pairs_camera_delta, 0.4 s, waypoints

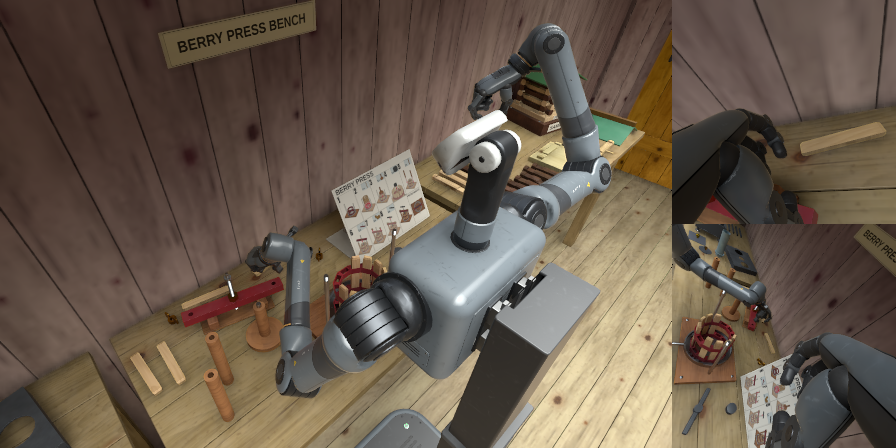R 408 -288 1079, 1 75 66, -100 4 -3, 16, tips 17 24 107, 26 69 109, 6 44 75, -13 41 67. L -218 140 1279, 16 59 79, 90 23 -36, 22, tips 17 -20 107, 26 -73 109, 6 -44 75, -13 -41 66. Base. Camera 1057, -1 -75 -66

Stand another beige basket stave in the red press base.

R: position x=+0 y=+0 z=+0 grip=+1 thumb thumb_x=+0 thumb_y=+0 thumb_z=+0 index index_x=+0 index_y=+0 index_z=+0 middle middle_x=+0 middle_y=+0 middle_z=+0 ring ring_x=+0 ring_y=+0 ring_z=-1 | L: position x=-66 y=+2 z=+102 grip=-1 thumb thumb_x=+0 thumb_y=+0 thumb_z=+0 index index_x=+0 index_y=+0 index_z=+0 middle middle_x=+0 middle_y=+0 middle_z=+0 ring ring_x=+0 ring_y=+0 ring_z=+0 | base forward=+0 left=+0 turn_left=+0.0
